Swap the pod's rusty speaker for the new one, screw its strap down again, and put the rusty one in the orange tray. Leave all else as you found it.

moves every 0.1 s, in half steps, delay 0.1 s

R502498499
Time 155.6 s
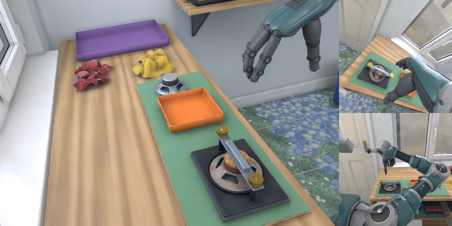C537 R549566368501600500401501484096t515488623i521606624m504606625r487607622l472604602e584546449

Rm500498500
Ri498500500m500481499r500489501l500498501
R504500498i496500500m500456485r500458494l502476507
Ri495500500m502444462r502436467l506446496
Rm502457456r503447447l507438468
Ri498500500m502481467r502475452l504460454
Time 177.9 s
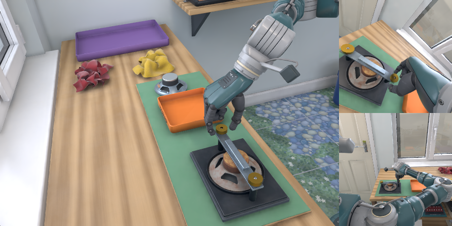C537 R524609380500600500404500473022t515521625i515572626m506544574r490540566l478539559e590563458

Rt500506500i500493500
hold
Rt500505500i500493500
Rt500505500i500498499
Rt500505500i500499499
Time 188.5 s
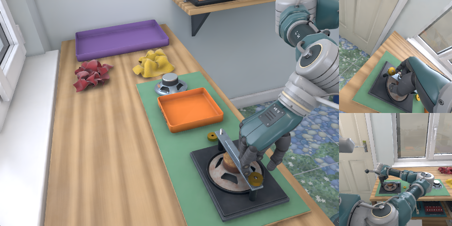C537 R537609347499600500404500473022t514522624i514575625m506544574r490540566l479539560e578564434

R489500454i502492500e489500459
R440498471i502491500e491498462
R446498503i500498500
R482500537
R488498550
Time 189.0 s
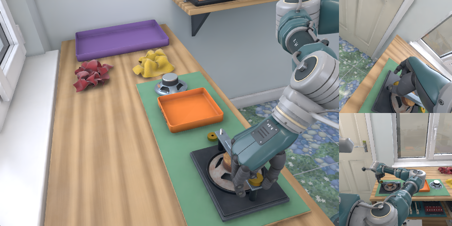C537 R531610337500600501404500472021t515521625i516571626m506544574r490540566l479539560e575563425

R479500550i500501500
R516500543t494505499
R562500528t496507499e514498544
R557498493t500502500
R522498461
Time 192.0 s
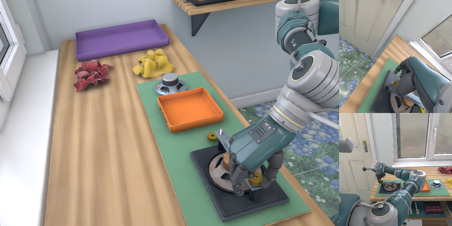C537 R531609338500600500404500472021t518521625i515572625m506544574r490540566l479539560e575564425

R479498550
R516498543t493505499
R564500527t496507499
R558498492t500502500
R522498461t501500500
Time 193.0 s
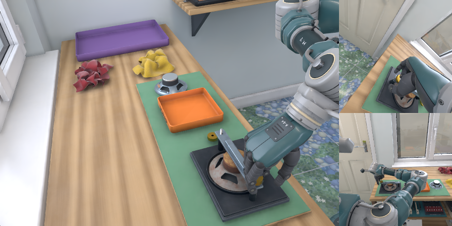C537 R536609337500600501404500472022t514521624i515573625m506544574r490540566l479539560e576564427

R482500537
R488498550
R479500550
R516500543t494505500
R564500527t497507499
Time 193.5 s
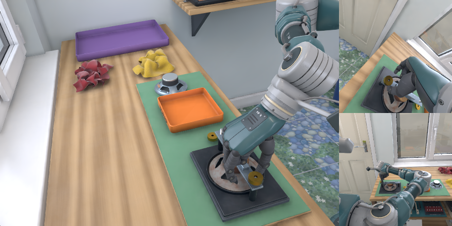C537 R529609347500600500404500473024t515519624i515572625m506544574r490540566l479539560e577563432

R558498492t500502500e502496510
R522498461t501500500e489498468
R515500447e486500456
R526500443
R489498452i502492499
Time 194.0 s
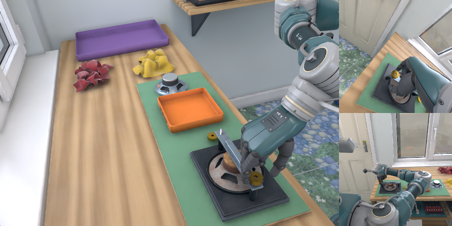C537 R538609342500600500404500473025t515522624i514580626m506544574r490540566l479539560e577563432

R442498470i501491499
R447500505i500498500
R482500537
R488498550i500501500
R479498550t495501500e510494540
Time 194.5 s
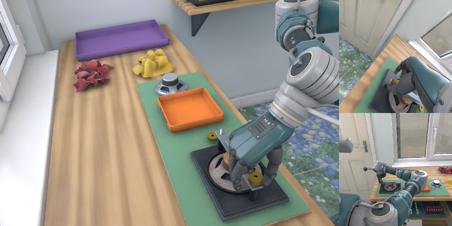C537 R531609341500600500404500472024t520519625i515572625m506544574r490540566l479539560e576564427

R516500543t494505499e513492547
R564500527t496507499
R558498492t499502499
R521498459t501500500
R515500447
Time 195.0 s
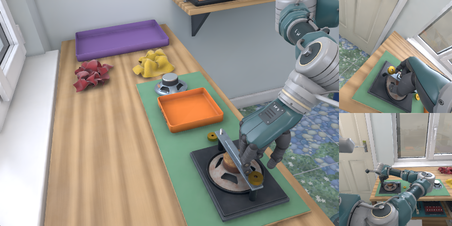C537 R537609348499600500404500473021t514522624i514573625m506544574r490540566l479539560e578563436

R526500443
R489500454i502492500
R440500471i501491499
R447500505i500498500e498494496
R484498536
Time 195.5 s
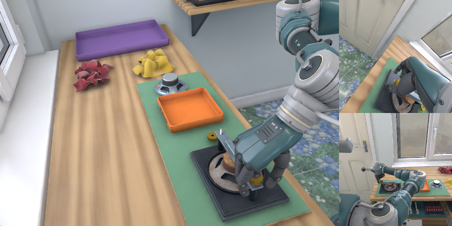C537 R532609337500600501404500472021t515521624i516571625m506544574r490540566l479539560e575564425

R488496550i499501500
R479498550t496501500
R516500539t497506499
R567500524
R558498492t500501500
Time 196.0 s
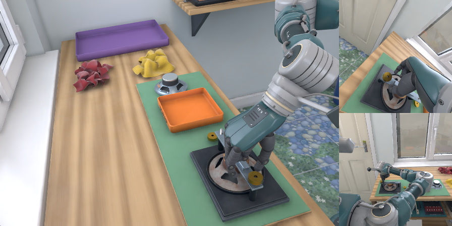C537 R533609348500600500404500472022t515521624i515572625m506544574r490540566l479539560e578564434

R522498461e489498468
R515500447e485496454
R527500450e488498461
R497500466i502492500e492500468
R451498485i501493500e495498480
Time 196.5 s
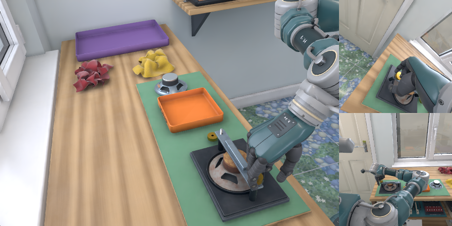C537 R540609339500600500404500472023t515521624i515574625m506544574r490540566l479539560e576564429

R444500522i500498500e502498510
R469500552i500501500
R502498537
R523498498i500501500
R526500479
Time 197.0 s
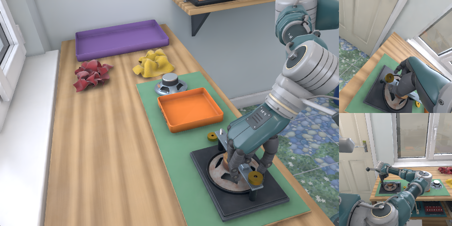C537 R532609345500600500404500472022t515521625i515572625m506544574r490540566l479539560e577563432

R512500488
hold
hold
Rt500503500i499497500
Rt500505500i499495500
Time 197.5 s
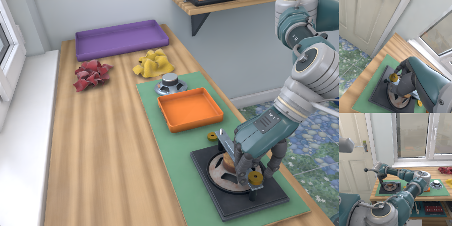C537 R534609343500600500404500472022t515521624i515572625m506544574r490540566l479539560e577564431

Rt500505500i500495500
Rt500505500i500494500
Rt500505500i500494500
Rt500505500i500494500
Rt500502500i500500499
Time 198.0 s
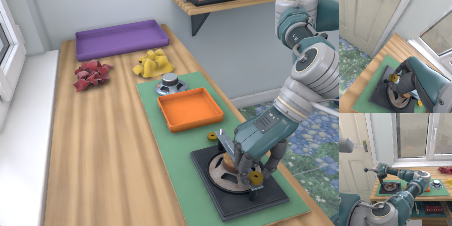C537 R534609343500600500404500472012t515528625i515566626m506544574r490540566l479539560e577564431

Rt500506498i501492498l500500499
Rt501512496i502486495m500500497r500500497l500500497
Rt502517494i503481494l501500497
R502496499t502516495m500500497r500500497
R504480498m500500497r500500497l501501497
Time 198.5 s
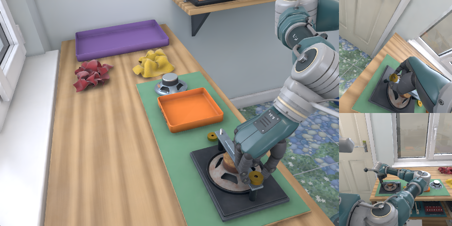C537 R534609343500600500404500472010t515529624i515565625m506544571r490540563l479539557e577564431

R503464501m500500497
R494460511m500500497r500500497
R481470526m500500497r500501497l500500498
R467482547
R455494563m500500497r500501497l500501498e516492548
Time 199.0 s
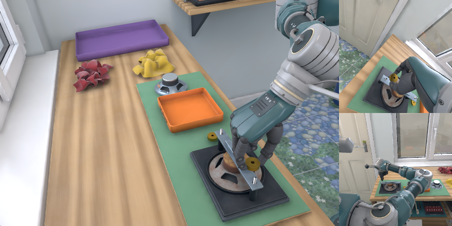C537 R532602347500600500404500472010t515529624i515565625m506544567r490540559l479540554e577560433

R446504578e520498552
R442512583m500500497r500501498l500501498e522504552
R441522585e521508545
R442528583
R443536582m500501499r500502499l500501499
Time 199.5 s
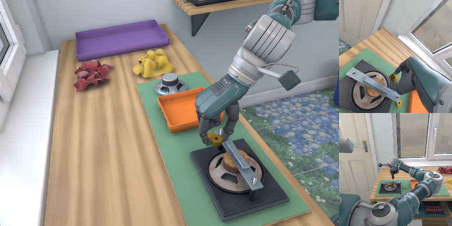C537 R517605368500600500404500472010t515529624i515565625m506544563r490541557l478541551e582560445

R447544576
R455552565
R465556552
R477556535
R487550519
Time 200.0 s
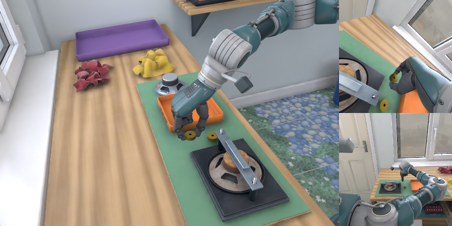C537 R504618386500600500404500472011t515529624i515565625m506545563r490543556l478542550e586566451

R496542506e501512497
R500530500
R502514499
hold
hold
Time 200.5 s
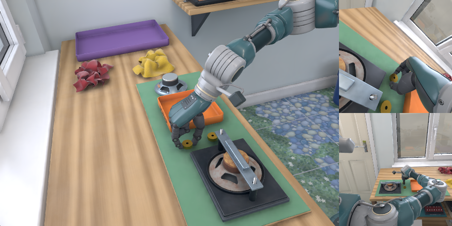C537 R503626388500600500404500472011t515529624i515565625m506545563r490543556l478542550e587569451

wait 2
Rt500508498i501491498
Rt500499500i500499500
R503496496i500501500
R501494497t500499500i500502500
R502486499t500499500i500502500
R502478499t500498500i500503500
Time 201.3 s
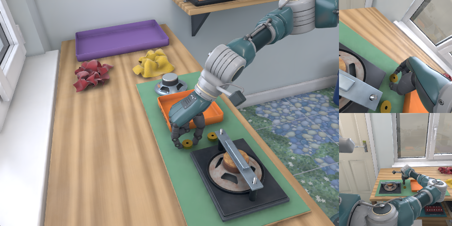C537 R503626388500600500404500472014t515527624i515567625m506545563r490543556l478542550e586569451

R504474498t500491500i500508500m500499504r500499504l500499503
R504476498t500486500i500513500m500499506
R502484499t500482500i500517500m500500507r500498507l501498506
Rt500484500i500515500m500500506l500499503
Rm500500505r499500504l501498504
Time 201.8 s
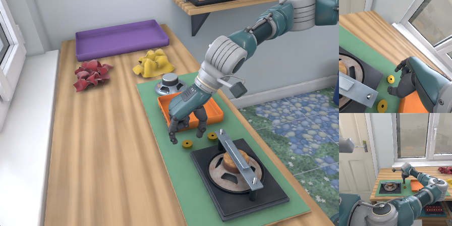C537 R503621388500600500404500472037t515512624i515583626m506544569r490541561l478540555e586567452

Rm500499504r500500502l501499503
Rr500500502
Rl500500501
Rt500498500i501503500m500500504
Rt500494500i504508500m499505522
Rt500488500i506513500m498527544r500500501
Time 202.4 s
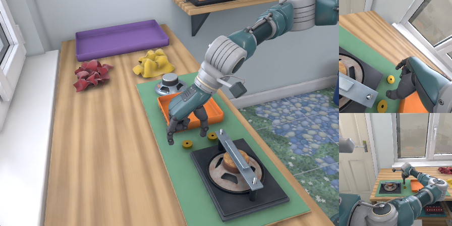C537 R503621388500600500404500472048t515504624i515590626m506543574r490541565l479539558e586567452

Rt500486499i507512499m499552546l500500501
Ri506509499m499556529
Ri503504499m502540508
Rm502519500
Rr500499500
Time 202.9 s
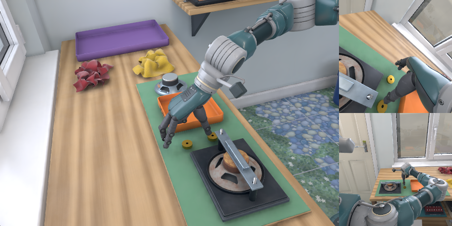C537 R503621388500600500404500472096t515489623i524605624m505600626r490541566l478539559e586567452

R504494498t500502501i500497501m501496500
R505472497t500507501i500491501m500489500
R508448494499500503500t500511501i500489501m500488500
R518430483t500513501i500488500m500488500
R530424470500500504500i500489500m500488500
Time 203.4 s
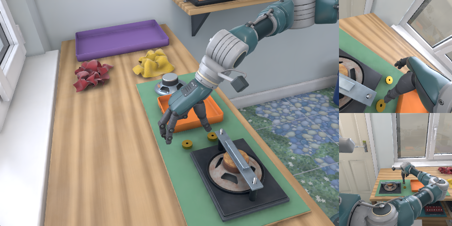C537 R504616387499600500404499472089t515493624i523597626m506597625r490540566l478539559e587565453

R547434454500500504500i500489500m500488500e499476503
R560452441500500504500t500503498i500489500m500488500e497480499
R568474433499500503500t500507499i500489500m500488500e494492492
R570492432499500503500t500510500i500488500m500488500e491500486
R562504440499500503500t500511500i500488500m500488500
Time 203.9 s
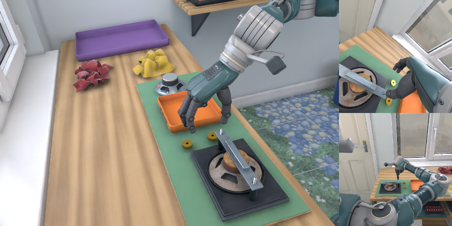C537 R516601375495600499404495473059t515506624i523580626m506579625r490540566l478539559e586560452

R553508448499500503500t500511500i500493500m500495500
R542512458t500510500i500494500m500495500
R532512469t500511500
R518506483498498501500t500501500
Rt501506499i500495499m500496499r500501498l501500499
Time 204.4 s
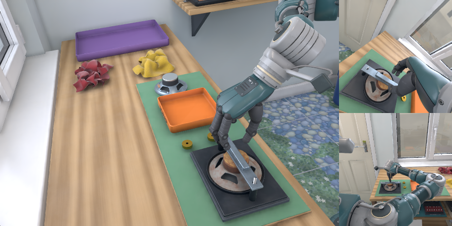C537 R528604362494600498404493473031t515522625i523568626m506567626r490540566l478539559e583562448

R502498499500500500500t500503500i500499500m500500499r500501500l501500500
Rt500507499i500497499m500498499
Rt500501500i500502500m500502500r500500501l500500501
R502502499t500501500
R503514496
